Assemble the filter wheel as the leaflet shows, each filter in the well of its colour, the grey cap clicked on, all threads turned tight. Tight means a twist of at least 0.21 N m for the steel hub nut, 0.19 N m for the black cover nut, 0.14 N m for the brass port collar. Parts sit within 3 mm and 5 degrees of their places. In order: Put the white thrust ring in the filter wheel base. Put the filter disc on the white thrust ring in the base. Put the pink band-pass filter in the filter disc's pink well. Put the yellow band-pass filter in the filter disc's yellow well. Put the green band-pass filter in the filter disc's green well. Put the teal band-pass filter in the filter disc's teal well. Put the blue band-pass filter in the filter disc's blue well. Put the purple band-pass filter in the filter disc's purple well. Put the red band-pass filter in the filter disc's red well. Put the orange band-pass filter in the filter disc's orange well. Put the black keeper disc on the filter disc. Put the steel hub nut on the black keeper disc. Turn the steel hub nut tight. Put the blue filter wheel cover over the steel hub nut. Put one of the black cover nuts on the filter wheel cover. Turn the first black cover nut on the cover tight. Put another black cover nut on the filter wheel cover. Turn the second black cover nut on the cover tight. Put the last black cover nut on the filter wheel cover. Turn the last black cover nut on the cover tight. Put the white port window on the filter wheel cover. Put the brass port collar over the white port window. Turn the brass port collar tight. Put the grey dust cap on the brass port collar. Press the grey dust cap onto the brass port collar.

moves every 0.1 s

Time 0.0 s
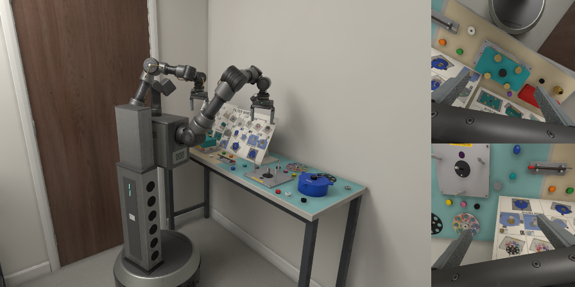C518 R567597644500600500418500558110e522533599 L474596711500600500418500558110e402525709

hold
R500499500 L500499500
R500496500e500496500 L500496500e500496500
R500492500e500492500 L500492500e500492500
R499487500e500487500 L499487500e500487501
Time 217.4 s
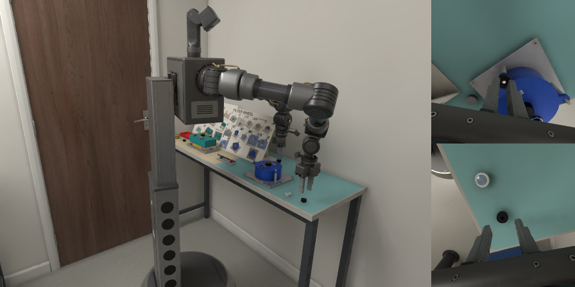C518 R602649534500600500585500552039e589541488 L588640610500600500489500401014e551549652

hold
hold
L499500500500500500500
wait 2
L500502500
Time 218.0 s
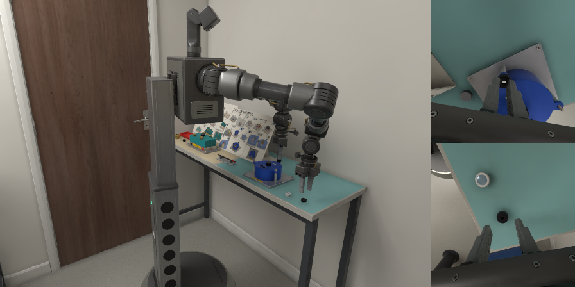C518 R602649534500600500585500552039e589541488 L588640610500600500496500400014e551549653

L500504500
L500507500
L500507500
L500509500
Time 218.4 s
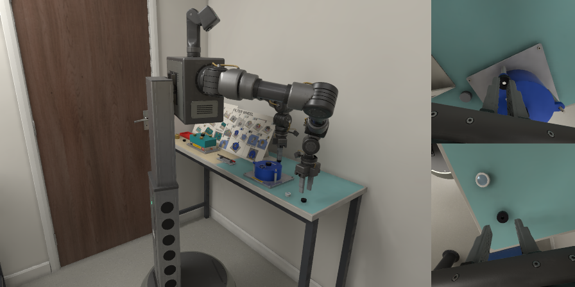C518 R601649534500600500585500552039e589541488 L588641610500600500496500400014e551550652

L500512500
L500515500
L500517500
L500518500500511500500
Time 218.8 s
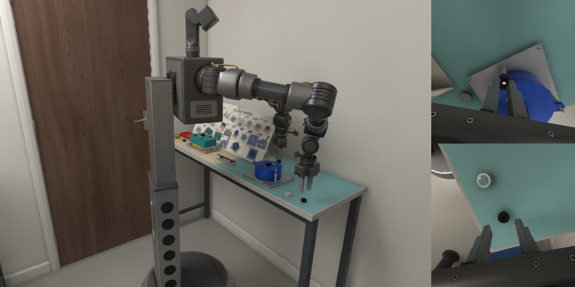C518 R601649534500600500585500552039e589541488 L588641610500600500496500400014e551550652

L500518500501531500500
L500519500501548501500
L499519500501555501500
L499519501500557500500
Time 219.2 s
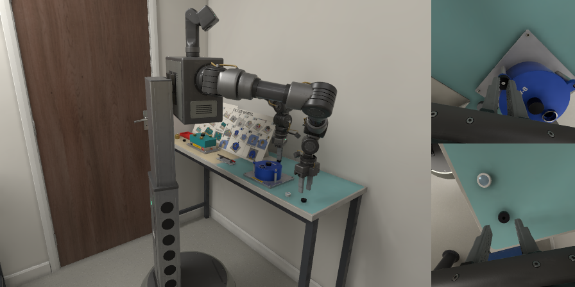C518 R601649534500600500585500552039e589541488 L588641610500600500447500415014e552546650

L499519502500557500500
L499519503500558500500
L500519504501557500500
L500520505500557500500
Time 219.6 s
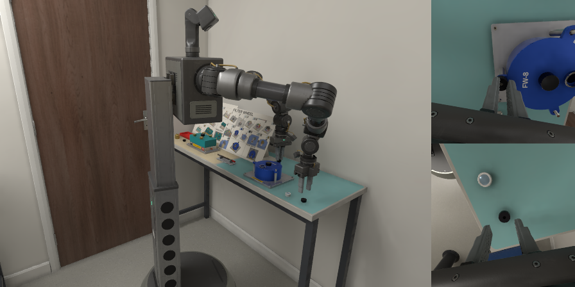C518 R601649533500600500585500552039e589541488 L588641609500600500404500473014e552541648

L501520506500557500500
L502520507500556500500
L503520506500557500500
L504520507500545500500
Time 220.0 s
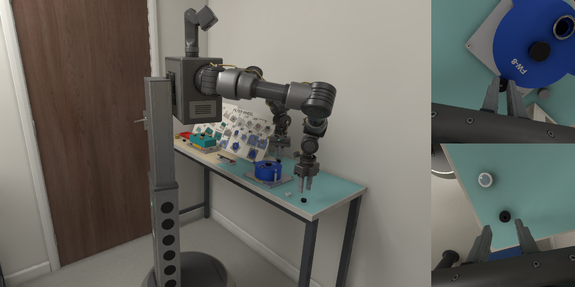C518 R600648534500600500585500552039e589541488 L587641609500600500411500545014e553535645

L504520506500526500500
hold
hold
hold
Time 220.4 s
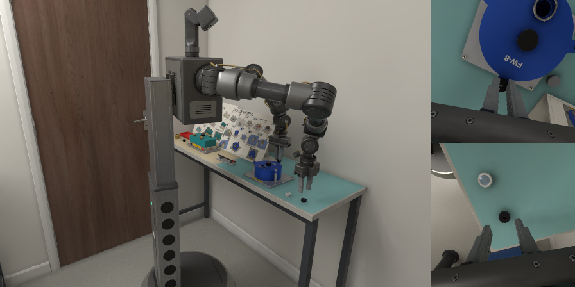C518 R601648534500600500585500552039e589541488 L587641609500600500423500564014e553533645

L506505504e500506502
L507506506e500509504
L508502506e500508505
L506498506e500502504
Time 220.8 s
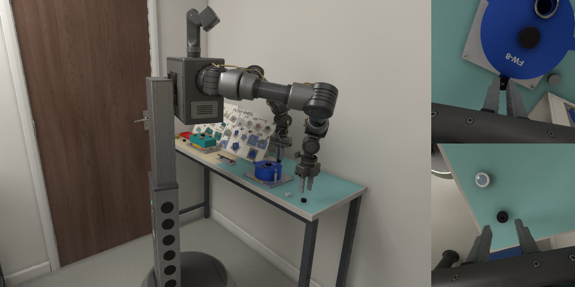C518 R602649534500600500585500552039e589541488 L589641610499600500423500564014e553534646

L503497503e500500502
Le500498500
hold
hold
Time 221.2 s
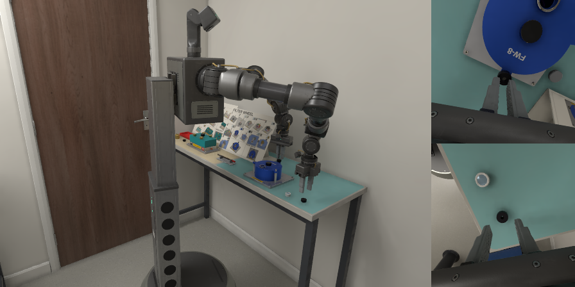C518 R602649534500600500585500552039e589541488 L589640611500600500423500564014e553534647

R500501501 L499500501
L500500501
R500505501 L500500501
R499512500
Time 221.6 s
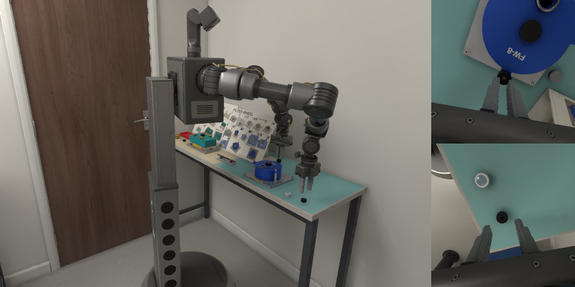C518 R602649534500600500585500552039e589541488 L589640611500600500423500564014e553534647

R498520499
R498525499
R499525499
R499521500
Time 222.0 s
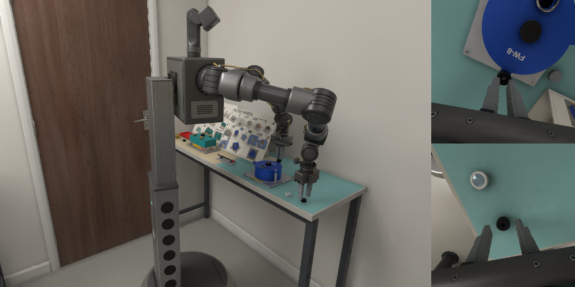C518 R601658534500600500585500552039e589547490 L589640611500600500423500564014e553534647

R500514500 L500500500
hold
hold
hold
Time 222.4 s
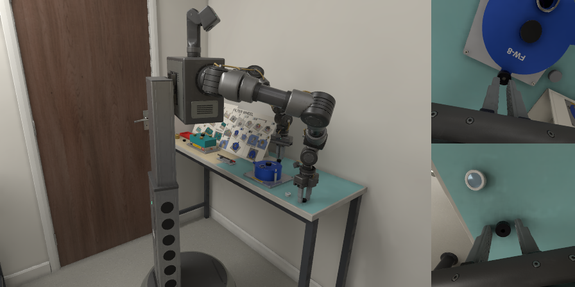C518 R601662534500600500585500552039e589549491 L589640611500600500423500564014e553534647

R499500500500500500478
hold
hold
R500500500
hold
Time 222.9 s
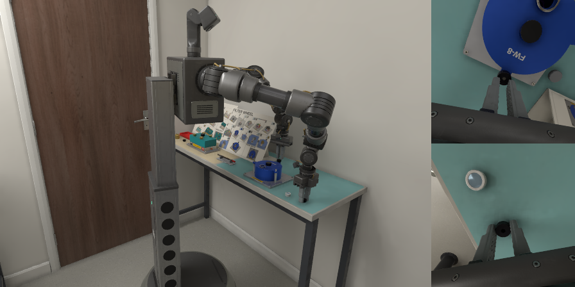C518 R601662534500600500585500552024e588549491 L589640611500600500423500564014e553534647

hold
hold
R500500500500500500490
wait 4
L500500500500500500516
R499499501
R499494501 L499495501
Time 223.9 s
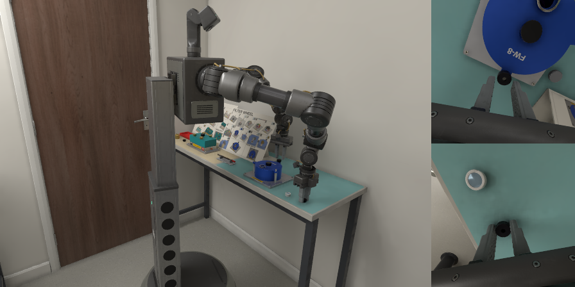C518 R601661534500600500585500552024e588549491 L589640611500600500423500564030e553534647

R498488504500499500500 L497490503
R494483512500495500500 L488488512500496499500
R489481523500490500500 L478491523500491499510
R483480534500485500500 L468495535500486500500
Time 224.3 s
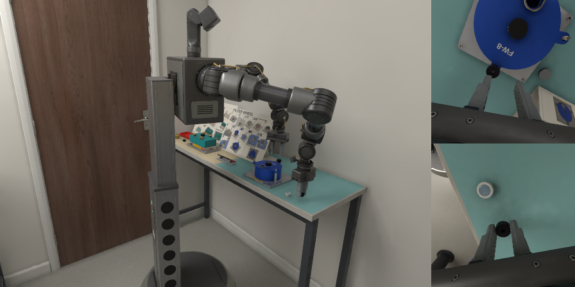C518 R598655539500600500580500559024e590546492 L584636616501600500419500558040e553530654

R480478541500482500500 L462497542500483500500
R479478543499481500500 L459498544500481500500
R479478543499480500500e512487538 L458497544500480500500
R479479542500480500500e510488540 L458498543500480501500
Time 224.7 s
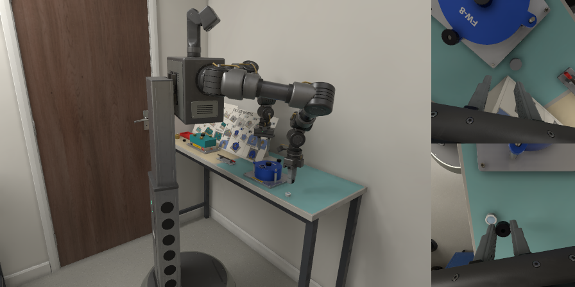C518 R590647556500600500562500578024e594542505 L568635633501600500407501536040e549528675

R478479541500480500500e508488541 L459498543500481501500
R478479542500481500500e507487542 L458498543500481500500
R479480541500481500500 L458498543500481500500
R481483537500484500500 L458498544500480500500
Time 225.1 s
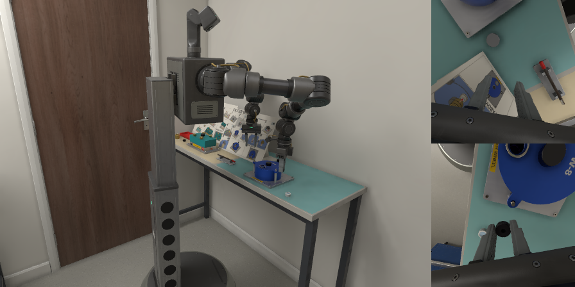C518 R582639571500600500540500592024e596537521 L552634650501600500401501510040e540528695

R484487531500487501500 L458498544500480501500
R490497519500493501500 L458498543500480501500
R496504509 L458498543500481501500e458507550
R499506502 L458498543500481500500e451509549
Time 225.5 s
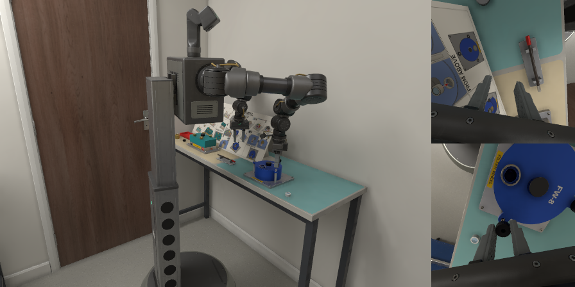C518 R578638578500600500532501595024e596536530 L535633666500600500401500484040e526529713

R499503500 L458498543500481500500e447507547
L458498544500480500500e439510544
L458498544500480500500e434508541
L458498544500481501500
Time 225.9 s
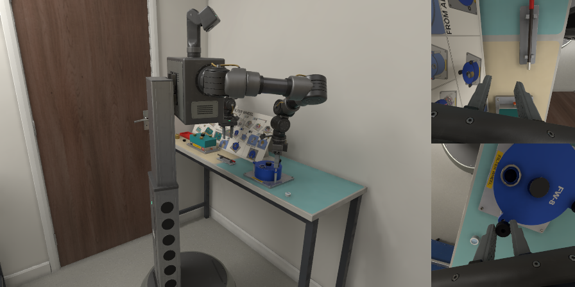C518 R578638579500600500532500595024e596537530 L519632683501600500409501458040e503532731

L458498543500481500500e425503531
L458498543501481500500e420506526
L458498543501480500500
L458498544501480501500
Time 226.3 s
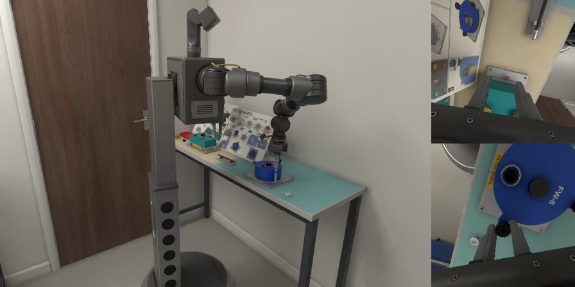C518 R578638578499600500532500595024e596537530 L502632700501600500423501436040e472534741

L458498544500481500500
L458497544500481500500
L458497543500480500500
L459497543500480500500
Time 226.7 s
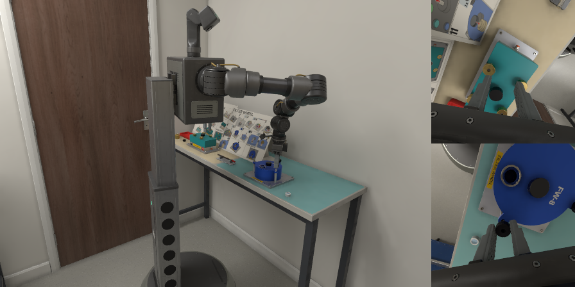C518 R578638579500600500532500595024e596537530 L486631716500600500442500418040e441533740

L458498543500480500500
L459498543501481500500
L458498543501481501500e450504479
L459498544501481501500e456506479
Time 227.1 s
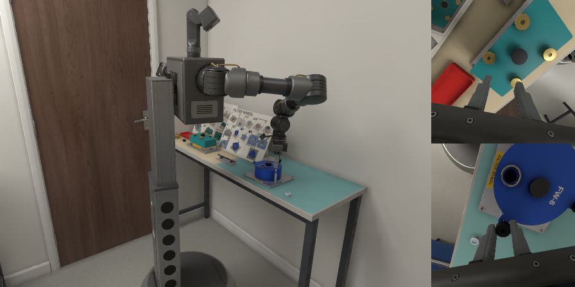C518 R578638578500600500532500595024e596537530 L469630733500600500466500406040e417533733

L459498543500480500500
L458498543500480500500
L458500543500480500500
L463508539500482501500e489494493
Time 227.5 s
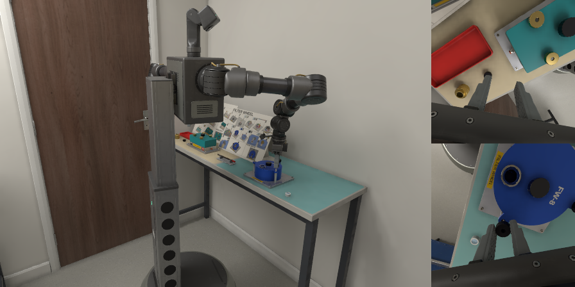C518 R578638578500600500532500595024e596537530 L453630749501600500491500400040e405535725

L468518534501483501500
L476534525501482501500
L485544517501483500500
L492542509501487500500
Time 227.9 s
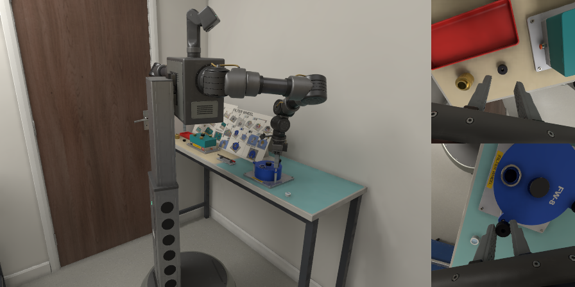C518 R578638578500600500532500595024e596537530 L444643759500600500514500401040e407534727

L497531504501492500500
L500517500
hold
hold
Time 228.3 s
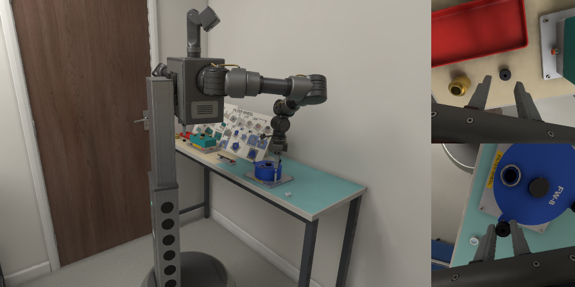C518 R578638579500600500532500595024e596537530 L444649759500600500519500402040e412536730

hold
hold
hold
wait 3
R500502500
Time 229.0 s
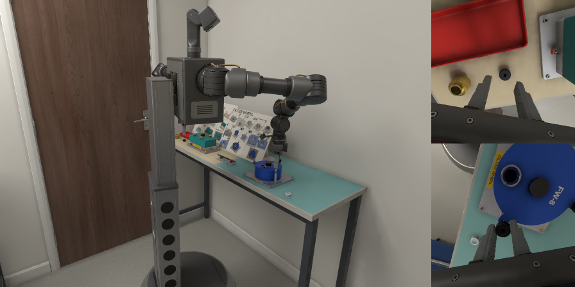C518 R578638578500600500532500595024e596537530 L444649759500600501519501402040e412536730

R500504500
R499505500
R500505499
R500506499
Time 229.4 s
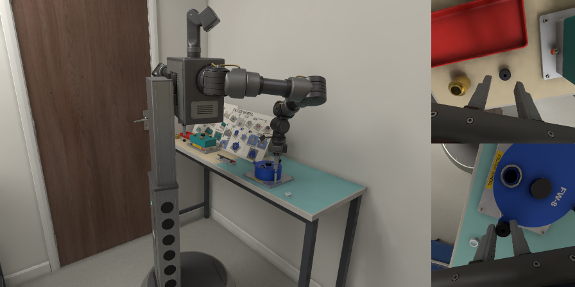C518 R578640578500600500532500595024e596538530 L444649759500600501519501402040e412536730

R500506499
R500506500
R500506500
R500505500
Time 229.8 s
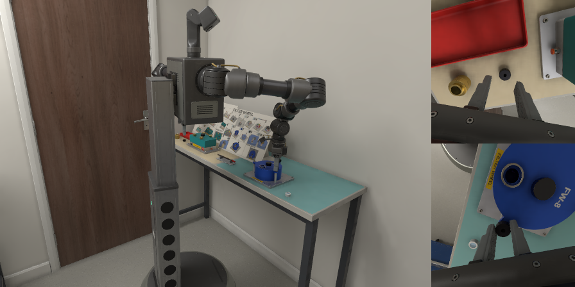C518 R578642578500600500532500595024e596540530 L444649759500600501519501402040e412536730

R500500500
hold
hold
hold
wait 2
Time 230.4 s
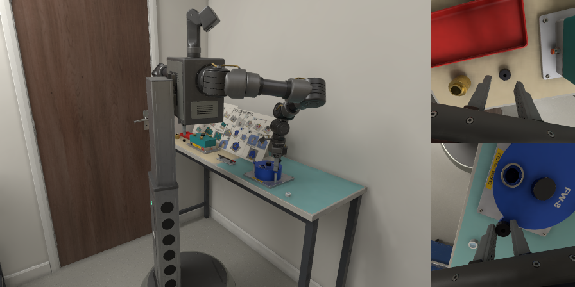C518 R578642578500600500532500595024e596540530 L444649759500600501519501402040e412536730

R500500500500523500500
R500500500500546500500
R500500500500560499500
R500500500500561499500
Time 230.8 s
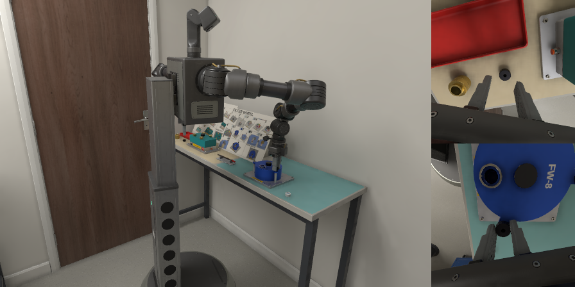C518 R578642578500600500572500569024e596542529 L444649759500600501519501402040e412536730

R500500500500562500500
R500500500500563500500e499507496
R500500500500562500500
R500500500500562500500
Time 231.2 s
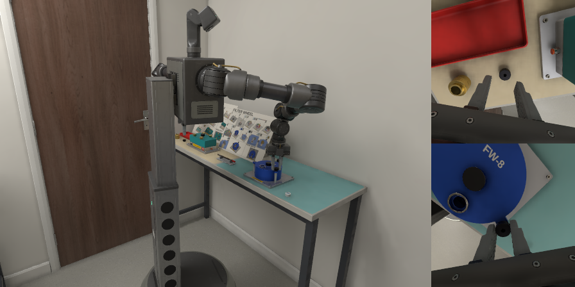C518 R578642578500600500600500494024e595546527 L444649759500600501519501402040e412535730

R500500500500563500500
R500500500500563500500e500501499
R499500500500562500500e500498503
R499500500500562500500
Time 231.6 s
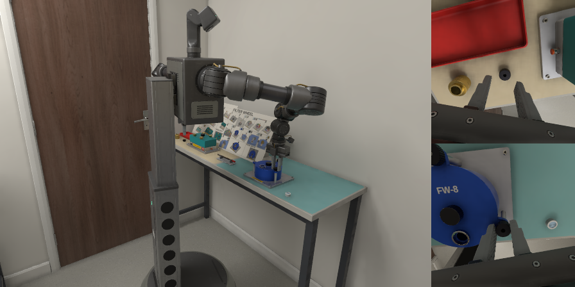C518 R578642578500600500562500422024e595547526 L444649759500600501519501402040e412536730

R499500500500563500500
R499500500500562500500e500498503
R499500500499562500500
R499500501499563500500e500500503
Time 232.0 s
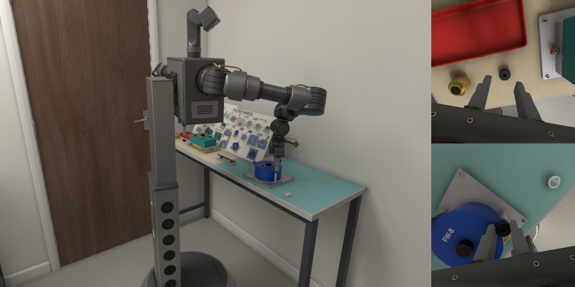C518 R578642578500600500485500401024e595547526 L444649759500600501519501402040e412535730

R499500501500563500500e500500501
R499500501500563500500e501496502
R499500501500562500500
R499500501500563500500e499506498
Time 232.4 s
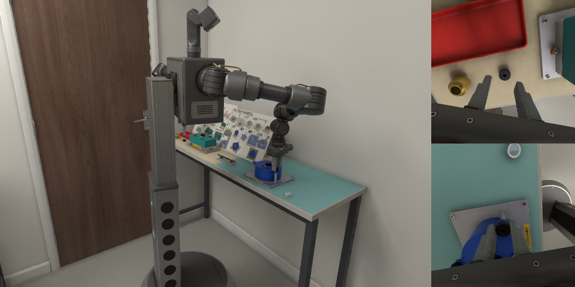C518 R578642578500600500416500445024e595547527 L444649759500600501519501402040e412536730

R499500501500563500500e500500501
R500500501501563500500e501495500
R500500501500563500500
R500500501500562500500
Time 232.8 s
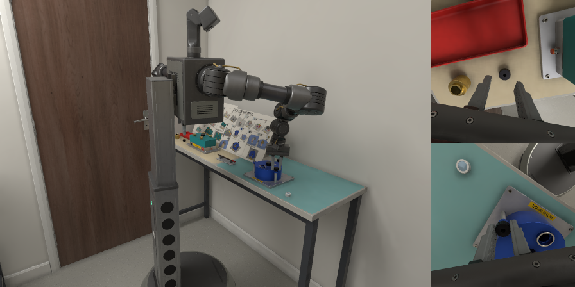C518 R578642578500600500403500526024e595547527 L444649759500600501519501402040e412536730

R500500501500562500500e499506497
R500500501501558500500e500498500
R500500501501539500500
R500500501500518500500
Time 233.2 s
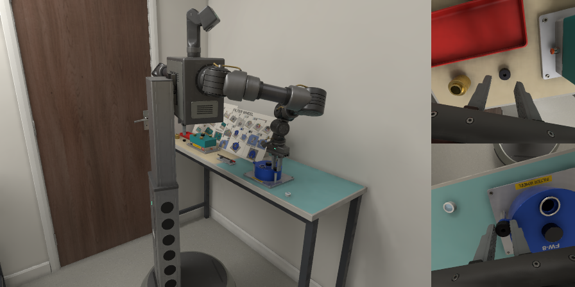C518 R578642578500600500445500584024e595548526 L444649759500600501519501402040e412535730

hold
hold
hold
R500500501501477500510
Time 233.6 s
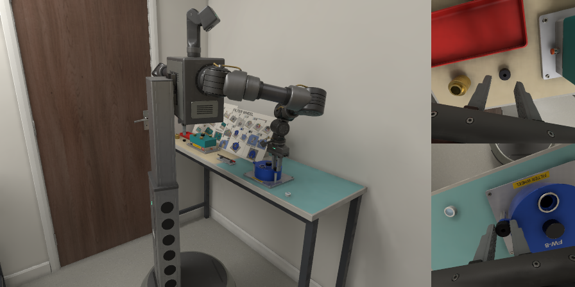C518 R578642578500600500448500586024e595548526 L444649759500600501519501402040e412535730

R500500501501454500508e502491502
R500500501501440500500
R500500500500438500500
R500500499500438500500
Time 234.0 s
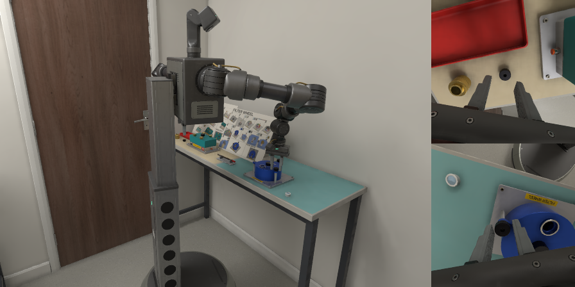C518 R578642579500600500406500534032e595545528 L444649759500600501519501402040e412536730

R500500499500438500500e501490507
R500500499500438500500
R500500500500438500500
R500500500501439500500e501490504
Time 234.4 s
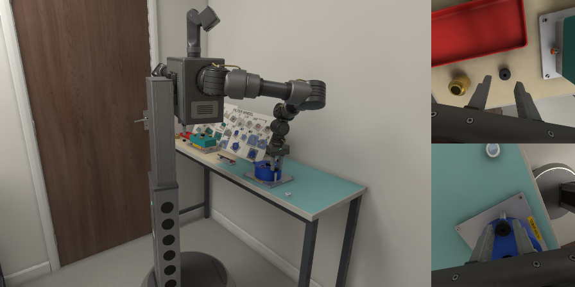C518 R578642579500600500411500454032e596541530 L444649759500600501519501402040e412536730

R500500500500438500500
R500500500500439500500
R500500500500439500500e500491508
R500500499500439500500
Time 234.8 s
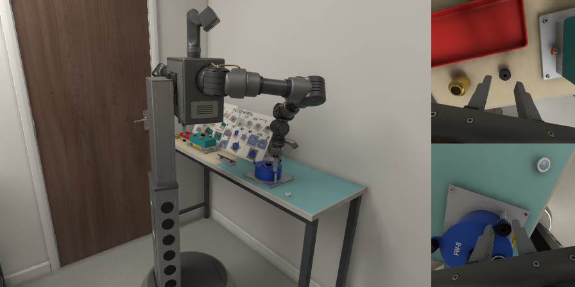C518 R578643579500600500473500404032e596538532 L444649759500600501519501402040e412536730

R500499500501439500500
R499500500500438501500
R500500499500439500500e500499500
R501500500500438500500
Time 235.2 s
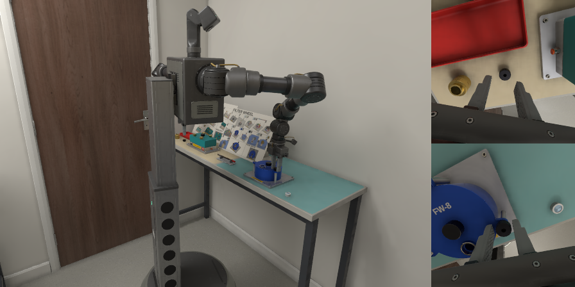C518 R578642579500600500553500415032e596535534 L444649759500600501519501402040e412536730

R500500500501439500500e500501498
R500499500500438500500e500500500
R500500500500439500500
R500500500500438500500e500500500
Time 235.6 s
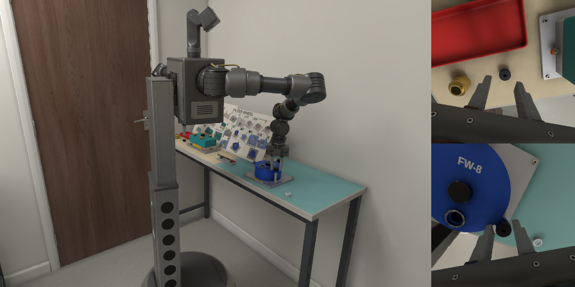C518 R578642579500600500598500480032e596535534 L444649759500600501519501402040e411536729

R500500500500438500500e500501499
R500500499500438500500
R500500500500439501500e500500500
R500500500500439501500e500501499
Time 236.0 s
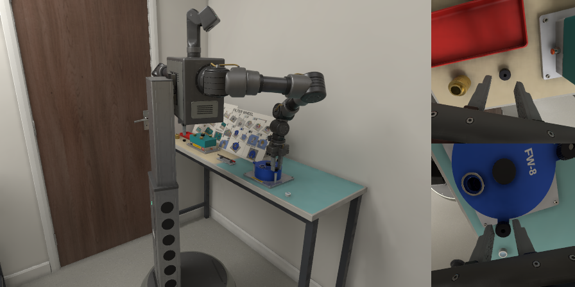C518 R578642579500600500581500559032e596535534 L444649759500600501519501402040e412536730

R500500500500439500500
R500500499501439500500
R500499500500446500481
R500500499500484500500
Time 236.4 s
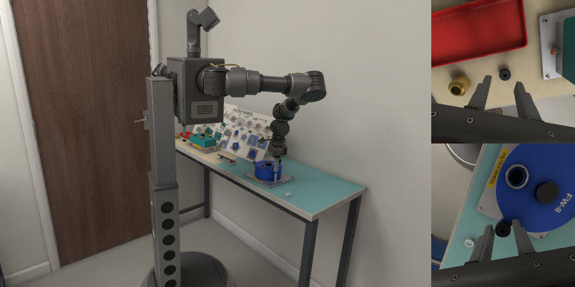C518 R578642578500600500516500599032e596534535 L444649759500600501519501402040e412536730

R500500500500527500500
R500500501500555500500
R500500500500562500500
R500500500500562500500e500508494
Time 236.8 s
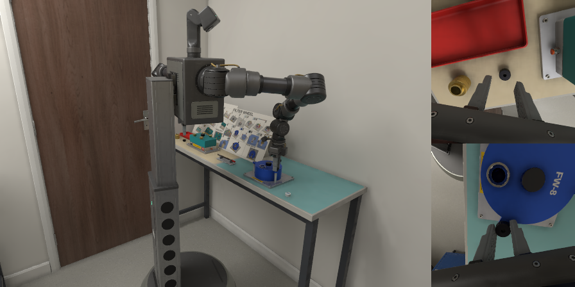C518 R578642578500600500562500578024e596537533 L444649759500600501519501402040e412536730

R500500500500562500500
R500500500500562500500
R500500500500562500500
R500500500500563500500
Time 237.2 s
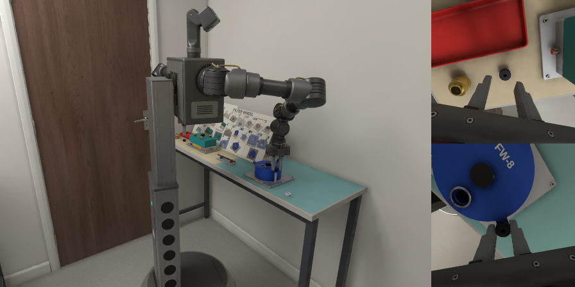C518 R578642578500600500600500507024e596540530 L444649759500600500519501402040e411536730

R500500500500563500500e499508496
R500500500500562500500
R499500500500562500500
R499500500500562500500
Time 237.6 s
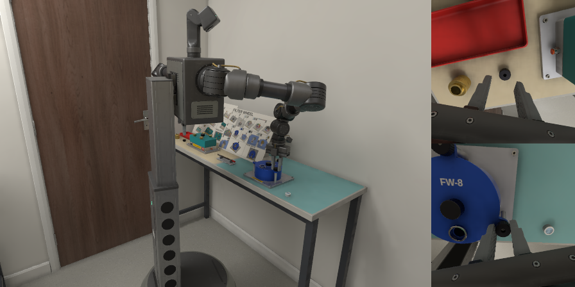C518 R578642578500600500572500431024e596544528 L444649759500600501519501402040e412536730

R499500500500562500500
R499500500500562500500
R499501500499562500500e499507498
R499501501499562500500
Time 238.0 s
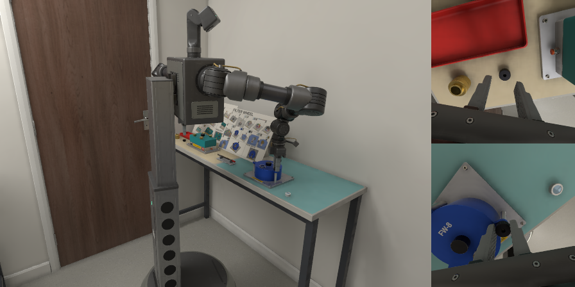C518 R578642578500600501498501400024e595548526 L444649759500600501519501402040e412536730

R499501501499562500500e501497503
R499501501500562500500
R499501501500562500500e500501500
R499501501500562500500e499505499
